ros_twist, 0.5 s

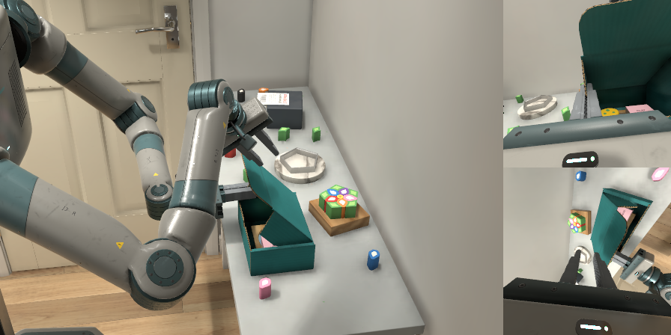R 633 46 1034, 43 46 -78, -83 -15 -54, 30. L 645 124 885, 99 13 3, 13 -99 1, 2. Base. Camera 562 -1091 1777, 3 83 -56, 100 -4 0

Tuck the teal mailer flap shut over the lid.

right_twist: {linear: {x: -0.035, y: 0.017, z: -0.060}, angular: {x: 0.06, y: 0.16, z: -0.02}}
right_gripper: {position: 0.058}
left_twist: {linear: {x: 0.001, y: 0.001, z: -0.001}, angular: {x: 0.00, y: 0.00, z: 0.00}}
left_gripper: {position: 0.000}
cmd_vel: {linear: {x: 0.000, y: 0.000}, angular: {z: 0.000}}
